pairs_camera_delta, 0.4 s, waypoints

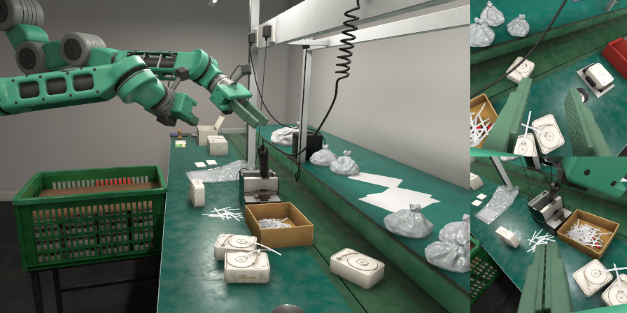R -101 -88 915, 45 28 85, 86 13 -49, 0. L 67 -82 888, 68 67 -30, -55 19 -81, 40. Base. Camera 515, 1 -97 -23

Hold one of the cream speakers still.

R: position x=-1 y=+1 z=+0 rotation rx=+0.5 ry=+0.4 rz=-0.4 grip=+1 | L: position x=-1 y=+1 z=+0 rotation rx=-0.2 ry=+0.0 rz=-0.4 | base forward=+26 left=-22 turn_left=+0.0
